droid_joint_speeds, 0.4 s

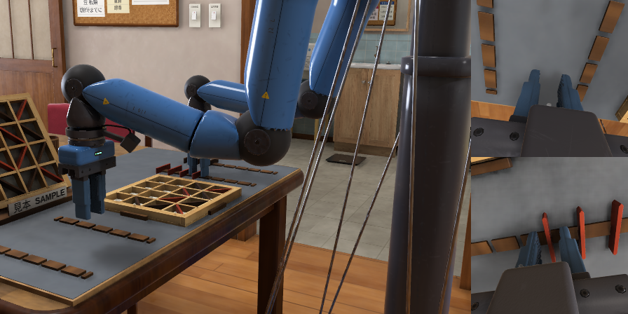R joints -3 11 86 0 -98 -87, 505 -192 747, 0 0 -100, 100 0 0, 27. L joints 17 0 109 0 -110 -16, 417 318 802, 0 0 -100, 1 -100 0, 26. Torso joints 652. Base. Camera -249 1004 1120, 46 -86 -23, -88 -47 1

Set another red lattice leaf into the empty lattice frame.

[0.00, 0.00, 0.00, 0.00, -0.01, 0.00, 1.00, 0.00, 0.00, 0.00, 0.00, 0.00, 0.00, 0.72, 0.000, 0.000, 0.000, 0.000]
